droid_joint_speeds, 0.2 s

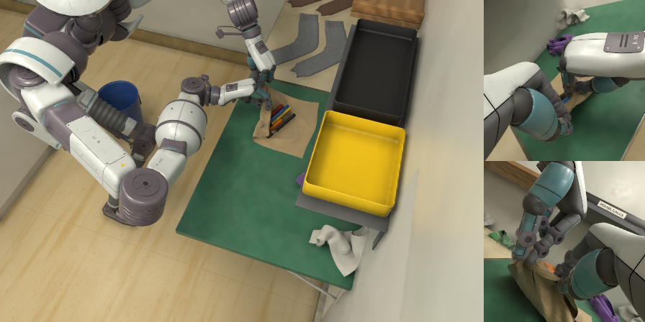R joints 119 30 -103 130 -9 -83 98, 694 108 884, 68 23 -69, 66 21 72, 0, tips 23 51 154, 37 62 155, 6 59 154. L joints 133 66 -94 128 72 -59 38, 652 178 901, 0 -1 -100, -86 51 -1, 0, tips 21 -48 154, 25 -65 155, 9 -55 79. Torso joints 284. Base. Camera 931 -805 1918, -19 53 -83, 95 32 -1

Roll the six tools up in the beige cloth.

[0.00, 0.00, 0.00, 0.00, 0.00, 0.00, 0.00, 1.00, 0.000, 0.000, 0.000, 0.001, -0.005, 0.000, 0.000, 0.000, 0.000, 0.00, 0.00, 0.00, 0.00, 0.00, 0.00, 0.00, 1.00, 0.000, 0.000, 0.000, 0.000, 0.000, 0.000, 0.000, 0.000, 0.000, 0.000, 0.000, 0.000, 0.00]
